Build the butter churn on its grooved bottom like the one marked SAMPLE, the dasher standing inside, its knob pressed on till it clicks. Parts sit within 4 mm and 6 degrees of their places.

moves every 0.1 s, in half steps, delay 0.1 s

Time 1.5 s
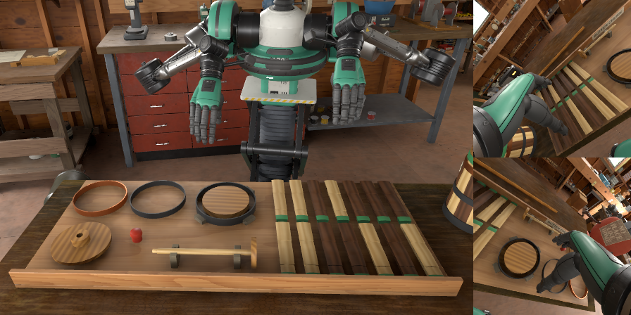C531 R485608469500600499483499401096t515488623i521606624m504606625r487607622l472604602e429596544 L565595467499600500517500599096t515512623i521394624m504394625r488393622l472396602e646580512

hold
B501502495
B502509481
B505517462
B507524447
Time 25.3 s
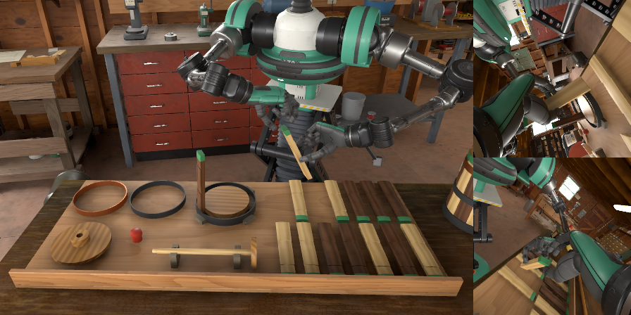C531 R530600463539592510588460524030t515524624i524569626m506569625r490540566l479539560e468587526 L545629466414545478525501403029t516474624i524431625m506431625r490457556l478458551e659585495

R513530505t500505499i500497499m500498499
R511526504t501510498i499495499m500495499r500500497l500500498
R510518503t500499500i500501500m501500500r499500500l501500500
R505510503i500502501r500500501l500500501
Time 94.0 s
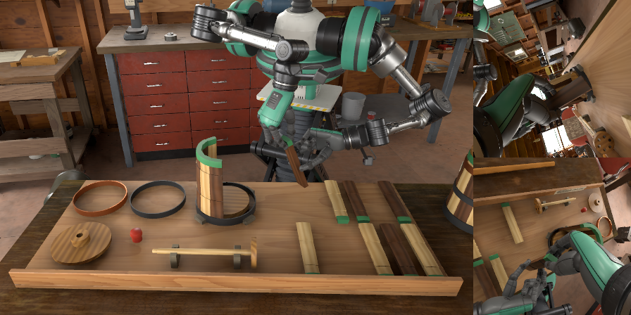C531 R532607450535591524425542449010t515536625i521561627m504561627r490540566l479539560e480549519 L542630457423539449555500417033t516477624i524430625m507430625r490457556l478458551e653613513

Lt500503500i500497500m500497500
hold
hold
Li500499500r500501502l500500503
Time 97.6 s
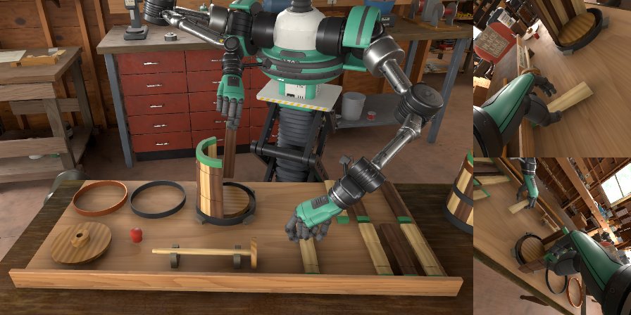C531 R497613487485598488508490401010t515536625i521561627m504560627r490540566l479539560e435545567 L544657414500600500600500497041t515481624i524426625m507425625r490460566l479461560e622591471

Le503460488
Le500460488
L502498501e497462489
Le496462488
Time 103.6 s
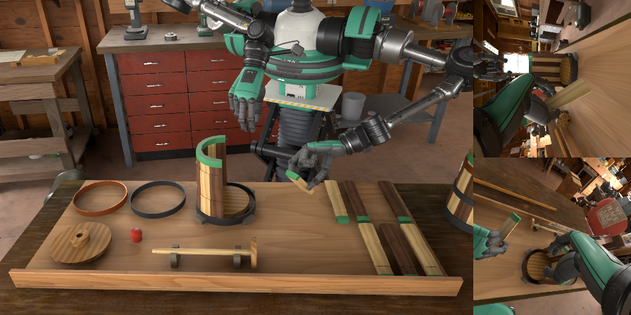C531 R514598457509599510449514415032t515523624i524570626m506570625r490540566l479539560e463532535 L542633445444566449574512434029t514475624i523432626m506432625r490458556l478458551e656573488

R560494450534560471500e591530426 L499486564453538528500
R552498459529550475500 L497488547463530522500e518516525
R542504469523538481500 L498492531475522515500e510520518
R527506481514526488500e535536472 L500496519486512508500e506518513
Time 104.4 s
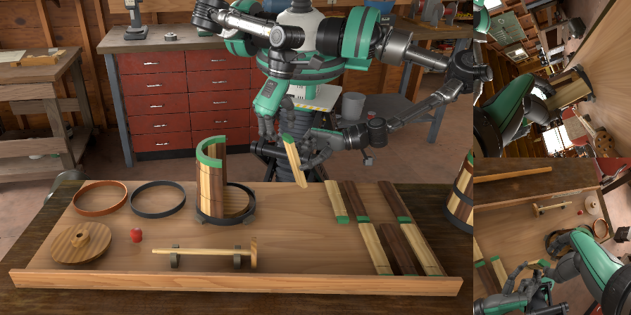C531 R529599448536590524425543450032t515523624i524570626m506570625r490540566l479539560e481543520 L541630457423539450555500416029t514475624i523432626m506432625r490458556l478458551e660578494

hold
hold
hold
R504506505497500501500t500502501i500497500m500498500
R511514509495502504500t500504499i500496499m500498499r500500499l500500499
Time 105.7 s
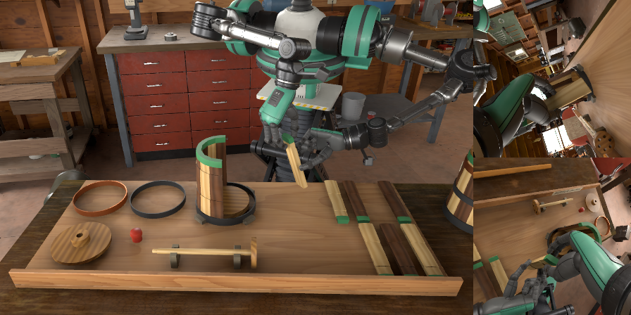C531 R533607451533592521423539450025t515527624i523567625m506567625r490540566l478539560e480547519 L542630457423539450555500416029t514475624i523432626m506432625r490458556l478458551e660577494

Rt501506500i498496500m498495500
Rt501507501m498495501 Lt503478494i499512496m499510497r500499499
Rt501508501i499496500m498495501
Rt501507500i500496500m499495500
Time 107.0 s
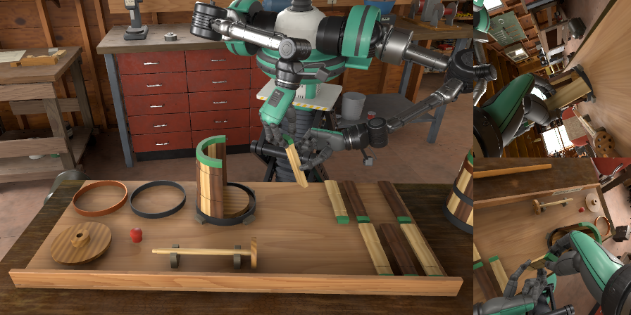C531 R533606451533592521423539450010t515537625i521562627m503561628r490540566l478539560e480547519 L542630457423539450555500416029t515476624i524432625m506432625r490457556l478458551e660577494

Lt500494499i500503499m500503499
Lt500501500i500499500m500499500
Lt500501500i500499500
Lt500501500i500498500m500498500
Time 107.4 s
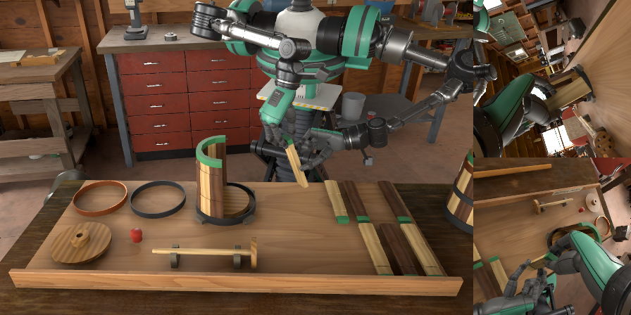C531 R533607451533592521423539450010t515538625i521563628m503562628r490540566l478539560e480547519 L542630457423539450555500416032t515478624i524431625m506431625r490457556l478458551e660577494

Lt500502500i500498500m500498500
Lt500503500i500496500m500496500
Lr500501502l500500502
Lr500502506l501502505
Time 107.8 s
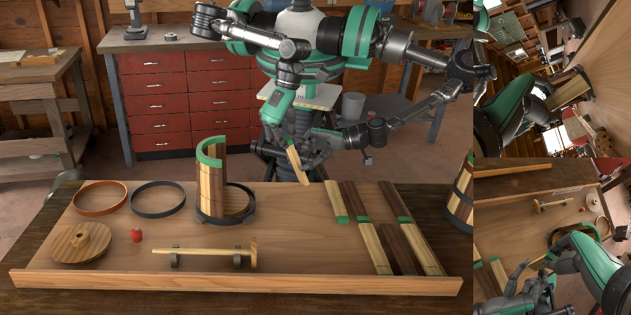C531 R533607451533592521423539450010t515538625i521563628m503562628r490540566l478539560e480547519 L542630457423539450555500416037t515480624i524428625m506427625r490457556l478458551e660577494

Li500499500m500499500r500501505l501503504
R497498501499500502500 L503498502r500501503l501502504
R486500508495496509500 L516494508504496498500r500502503l500500503
R472500516488490516500 L531490514510492495500r500502503
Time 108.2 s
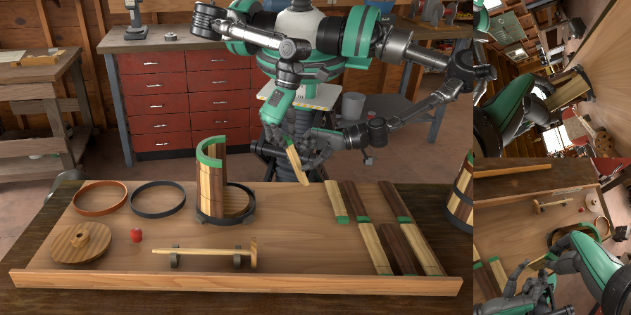C531 R532607452531593520423537448009t515538625i521563628m503562628r490540566l478539560e479547519 L543629457424540449556501417040t515481624i524426625m506426625r490460562l479461557e661576495

R462502528481480524500 L544490520517486491500r500501503l500500502
R459502538476470528500 L549492523521484489500
R454504545477466531500 L555496521524482484500
R444506558479464532500e443464548 L556508515533476480500r500499501l501500501e524456538
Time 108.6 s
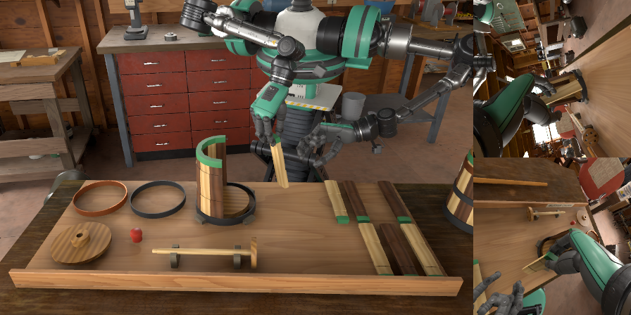C531 R524608457513599511428517433009t515538625i521563628m503562628r490540566l478539560e473543523 L552628461431550448563506423040t515481624i524426625m506426625r490461565l478461559e665568499

R437510570483462529500e437464558 L558520509539468477500r500499501e520472537
R437514574486466527500e439472559 L555530502545464476500e511476525
R447512569493472524500e451480550 L555534502546462474500
R470516554498472520500e471488534 L554538500549462473500
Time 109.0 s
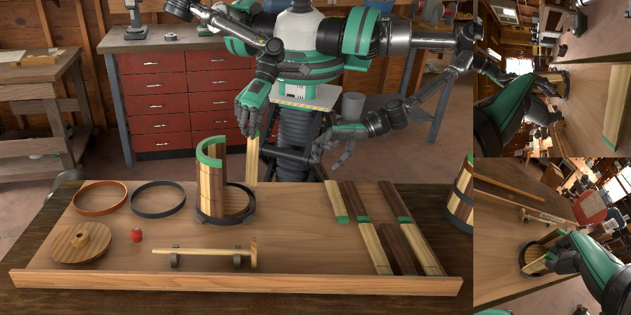C531 R509610472490600499447494415009t515538625i521563628m503562628r490540566l478539560e458536537 L565635463456577454583514445040t515481624i524426625m506426625r490460566l479460560e668558506

R488512535500472516500 L555536498547462472500
R499510521500476512500 L556540496549462473500
R502506513500484507500 L554538495547462472500
R500502507501492503500 L551538496546464474500
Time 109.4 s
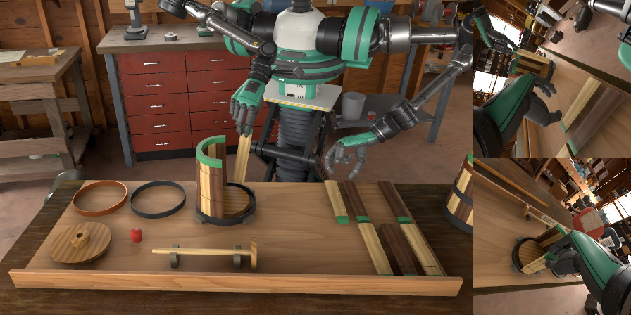C531 R508612477482598496463489408009t515538625i521563628m503562628r490540566l478539560e455534540 L578643463482595475596511474040t515481624i524426625m506426625r490460566l479460560e667554505

R501500503501496503500 L550540498543466475500
L542544497536470479500
L530546497525478485500
L514538499514488492500
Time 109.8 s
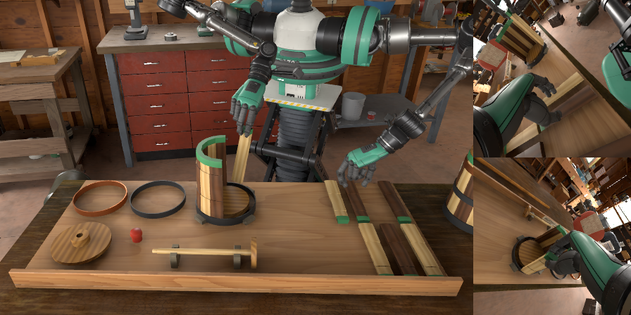C531 R508613477481598496465489407009t515538625i521563628m503562628r490540566l478539560e455534540 L587652463499600498600501495040t515481624i524426625m506426625r490460566l479460560e666557502

L504524500
L500512500
L500506500
hold
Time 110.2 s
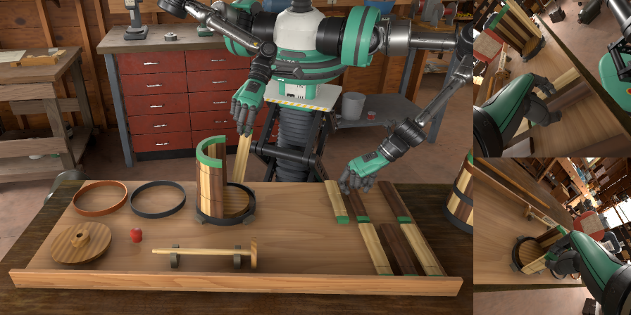C531 R508613477481598496464489407009t515538625i521563628m503562628r490540566l478539560e455534540 L588656463501600500600499497040t515481624i524426625m506426625r490460566l479460560e666560501

R500500500
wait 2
R496498500496496500500 L499508502
R493498500493492500500 L499516502
R493500500493492500500 L499524502502502501500
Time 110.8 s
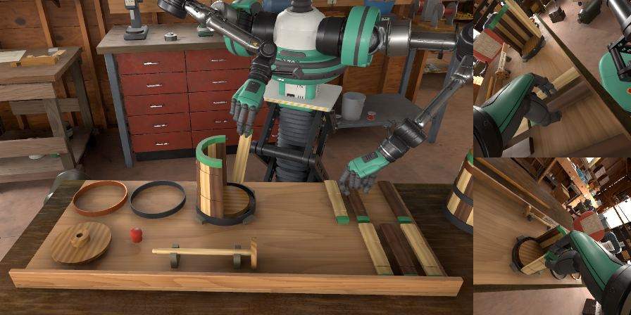C531 R507613477481598494466487407009t515538625i521563628m503562628r490540566l478539560e454535541 L588657463501600500600499497040t515481624i524426625m506426625r490460566l479460560e666561501

R495502501 L499524502
R497504501499496502500 L500522500
R499506502499494502500 L500516500
R497506505
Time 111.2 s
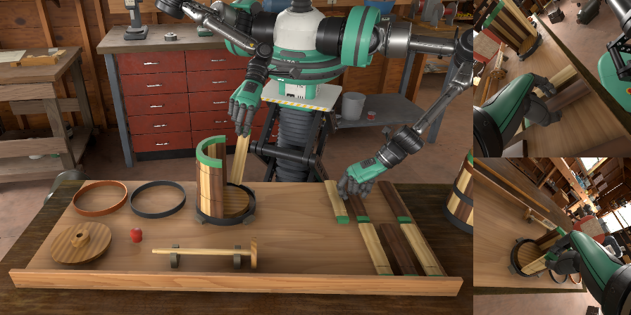C531 R506613477481598491469485406009t515538625i521563628m503562628r490540566l478539560e453535542 L587662464500600501600500496040t515481624i524426625m506426625r490460566l479460560e666565500

R496508507500496500500
R496508507500494500500 Lm501498501
R494510506501494498500 Lm501497501
R479508499503494490500
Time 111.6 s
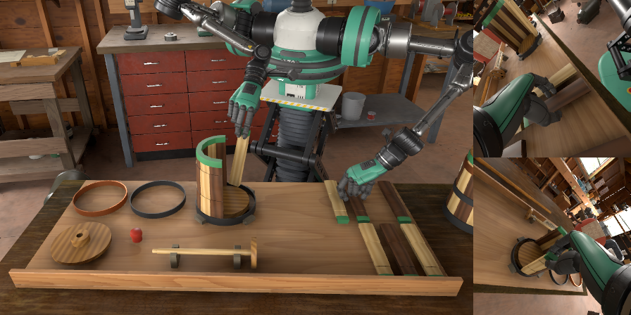C531 R506615478481598490474485405009t515538625i521563628m503562628r490540566l478539560e451536544 L587662463500600500600500497039t515481624i524426625m506428625r490460566l479460560e665565500

R462506489509492482500e460512548
R451506480512492477500e455516555 L499502502m500496501
R454508479512492477500e462520547
R467512485507496481500e474520531
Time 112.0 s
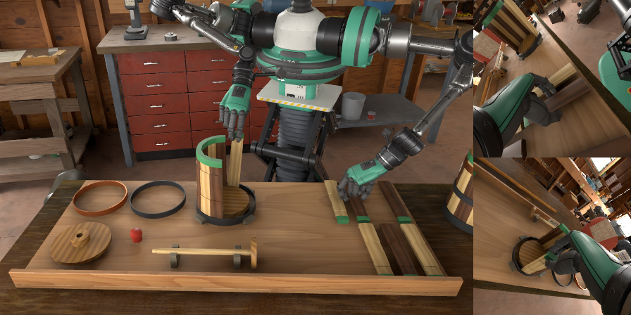C531 R499617476494600495477494403009t515538625i521563628m503562628r490540566l478539560e443540553 L587662463500600500600500497039t515481624i524426625m506427625r490460566l479460560e665565500

R482514491503498490500
Lm500495501
hold
hold
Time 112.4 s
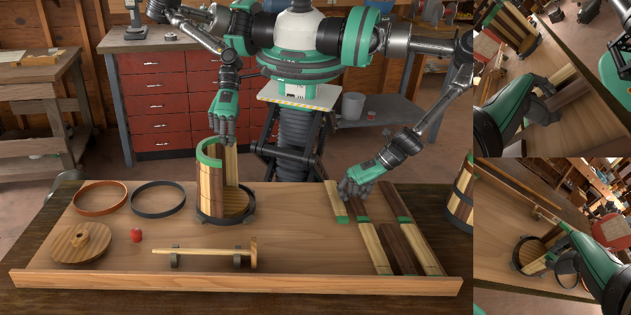C531 R496618474500600498479498402009t515538625i521563628m503562628r490540566l478539560e441541555 L587662463500600500600500497039t515481624i524426625m506427625r490460566l479460560e665565500

Lm500495501
Rt498500499i500495499m501493498 Lt500497500i500502500m500500501
Rt499500500i500498500m500498500 Lt500495500i500505500m500504500
Rt500501500i500501500m500501500 Lt500495500
R500504500t501501500i500503500m499503500 Lt500496500i500505500m500505500
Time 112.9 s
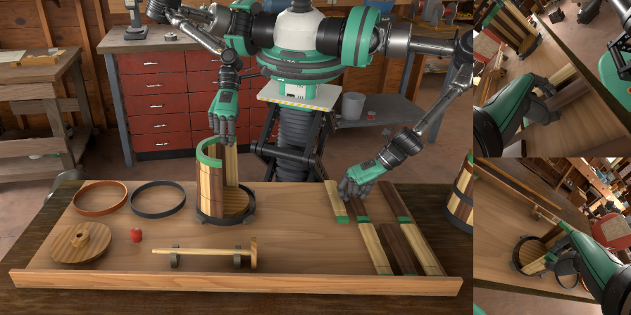C531 R496619475500600498479498402012t515535626i521563628m503562628r490540566l478539560e441541555 L587663464500600501600500496033t515477624i524430625m506430625r490460566l479460560e665565500

Ri499503500m499503500 Lt500501500i499500500m500502500
Rt500499500i499503500m500503500 Lt501492498i499503499m500503499r500500499l500500499
Rt500494499i500504499m500505499 Lt502482495i499507498m500506497r500500497l500500497
Rt500490499i501505498m502507498 Lt502476493i499511497m500509496
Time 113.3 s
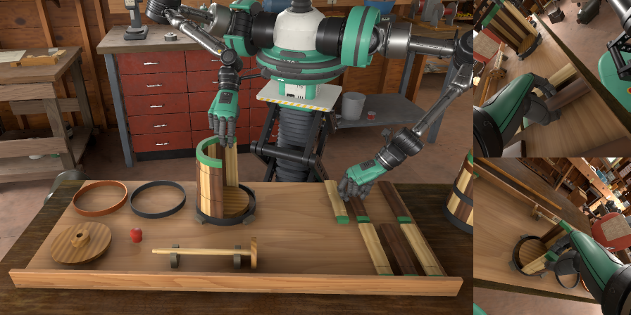C531 R496619474500600498479498402017t515534626i521567628m503566628r490540566l478539560e441541555 L587663464500600501600500496030t515476624i523431625m506431625r490460564l479460559e665565500

Rt500488499i502506498m502508498 Lt502478494m500510497r500500497l501500497
Ri502503499m503503499 Li499512497r500500497
Rm502500499 Lr500500497l500500498
Rt500499500i501499500m501498499 Lr500500497l500500498
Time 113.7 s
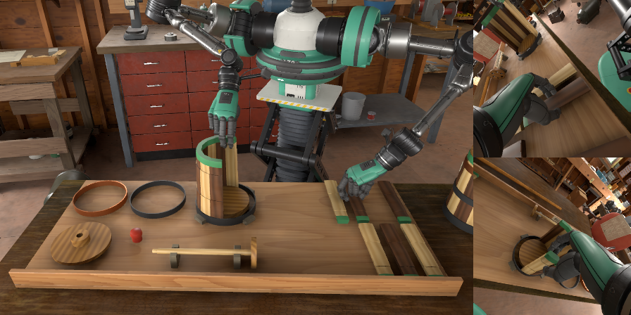C531 R496619474500600498479498402034t515523625i523571626m506572626r490540566l478539560e441541555 L587663463500600501600500496029t515475624i524431625m507431625r490460561l479460555e665565500

hold
Lr500499497l500499498
hold
hold
R500496500 L500498500i498511497r499499499l500499498
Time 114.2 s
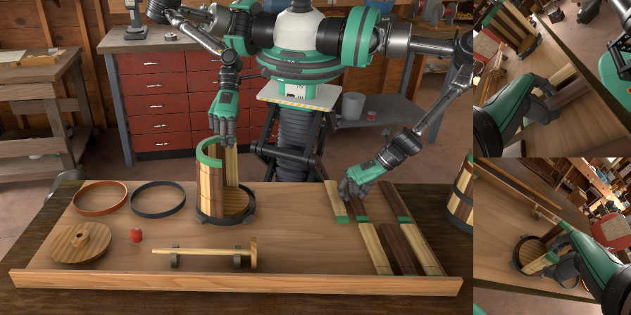C531 R496619474500600498479498402033t515523625i523571626m506571625r490540566l478539560e441541555 L587663464500600501600500496029t515475624i524431625m507431625r491459557l479459553e665565500

R500482500 L500484500
R500468500 L497464501497502501500
R500460500 L484440500487508506500m499510496r500498499
R503460499500502500500 L469426500478516513500
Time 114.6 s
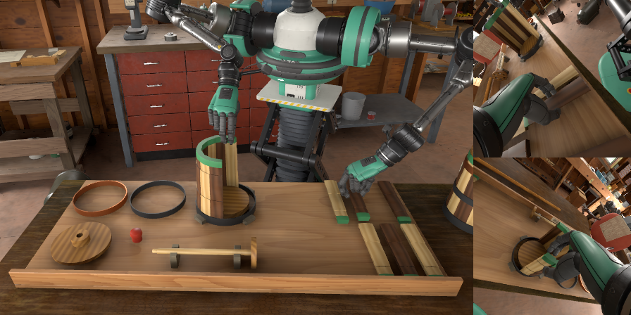C531 R496614474500600498479498402033t515523625i523571626m506571625r490540566l478539560e441539556 L586656463498600497600501494029t515475624i523431625m507431625r490458556l478458551e666560501

R514464492501508498500 L452422499465528519500
R529468478501518498500e532476463 L438426498457536525500
R552462459503534499500e561466429 L430438496452540530500
R572450443504546500500e590460407 L431450494450540529500
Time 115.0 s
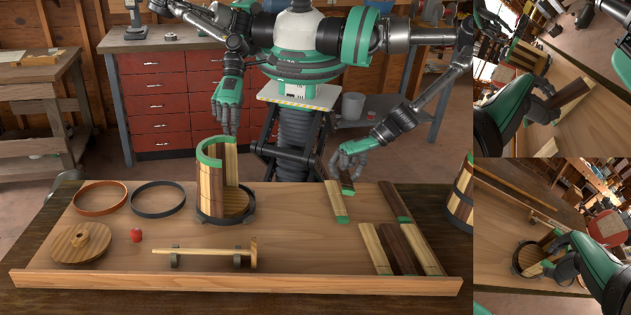C531 R501607470501600499466499406033t515523625i523571626m506571625r490540566l478539560e448534550 L573641462479594472595512470029t515475624i523431625m506431625r490457556l478458551e667556504

R583450435511552493500e601472405 L431466494450540529500
R582458433518554485500 L430476493449540530500
R572474434530552474500 L428482492449540530500
R564484436537548466500 L428482492449540530500
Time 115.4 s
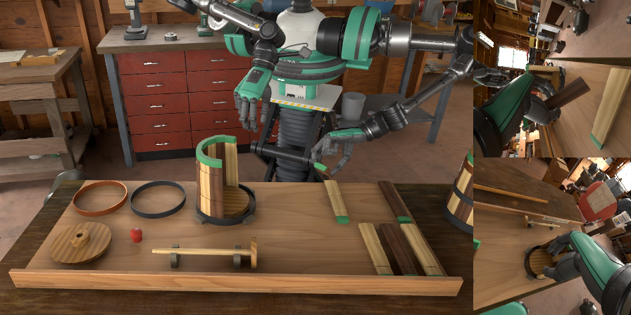C531 R516599459508599507438511423033t515523625i523571626m506571625r490540566l478539560e463531535 L560635460455576453581514444029t515475624i523431625m506431624r490457556l478458551e667562502

R556496445535542465500 L429482490450540529500
R546504458526532472500 L433484490451538527500
R528508477515520483500 L449486492461530523500
R512508491505510491500 L465490496474520517500
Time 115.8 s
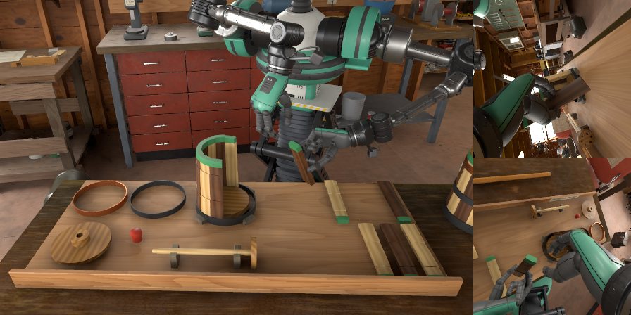C531 R529598449534591524425542448033t515523625i523571626m506571625r490540566l478539560e481541521 L544631457427545449559504419029t515475624i523431625m506431624r490457556l478458551e662575495

R504506500e500514496 L480494498486510508500e492530498
Re496514495 L491498499493504503500
R500502500500500500500 Lt501479494
hold
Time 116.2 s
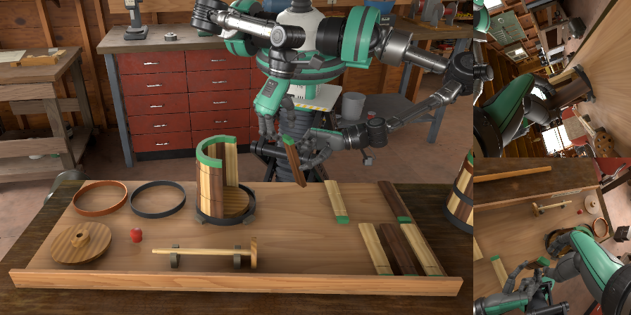C531 R530599449536590524425543450033t515523625i523571626m506571625r490540566l478539560e480544520 L541630457423539449555501417029t515475624i523431625m506431624r490457556l478458551e661579495

hold
hold
R489498510494494506500t500498500i500502500m500502500
R478496522487484513500t500495500i500505500m500505500
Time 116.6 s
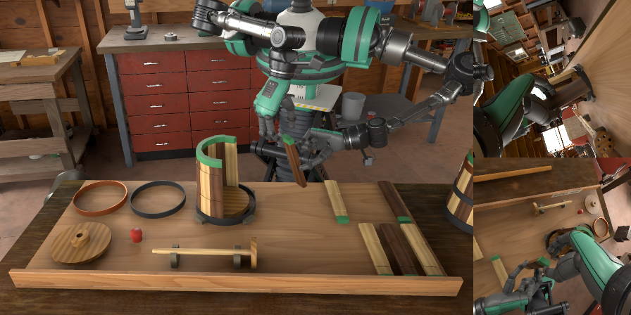C531 R530599449536590524425543450033t515523625i523571626m506571625r490540566l478539560e481544520 L541630457423539449555501417029t515475624i523431625m506431624r490457556l478458551e661579495

R461496537476474525500
R447496550469464533500
R440498557466460533500
R440504557471460529500e429468565
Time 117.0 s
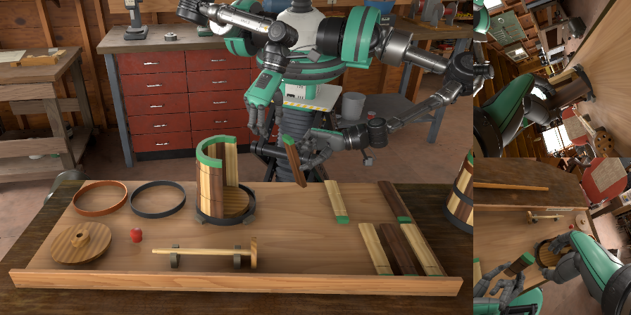C531 R518599458511599509434514426042t515518625i523576626m506576625r490540566l478539560e466536530 L541630457423539449555501417029t515475624i523431625m506431624r490457556l478458551e661579495

R446514551484462519500e432484562
R450520545497464510500e439500555
R451526538504468500500e441514551
R452528537508470498500 L500498500
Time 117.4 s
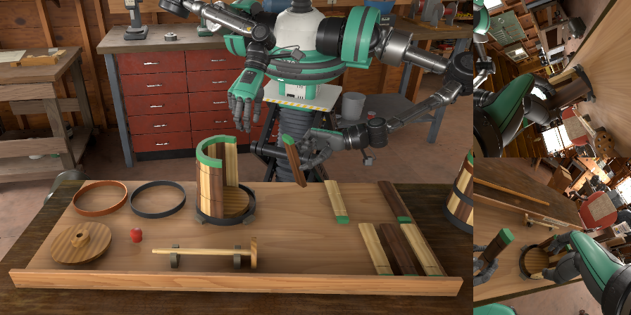C531 R507603467502600504454504411042t515518625i523576626m506576625r490540566l478539560e453535542 L541630457423539449555501417029t515475624i523431625m506431624r490457556l478458551e661579495

R452530537509470496500
R456526534509472496500
R466518526507480497500
R478512517505488499500
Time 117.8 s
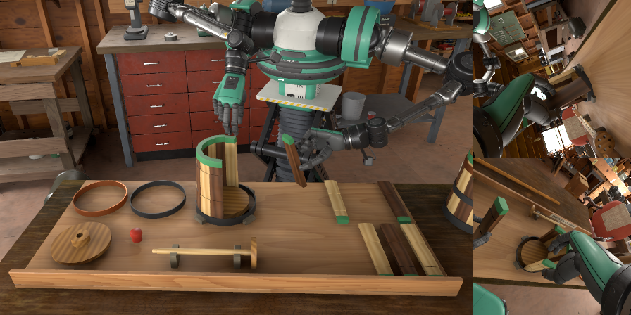C531 R498608474502599510472511405042t515518625i523576626m506576625r490540566l478539560e444540552 L541630457423539449555501417029t515475624i523431625m506431624r490457556l478458551e661579495

R490506508503492499500
R496502502
hold
hold
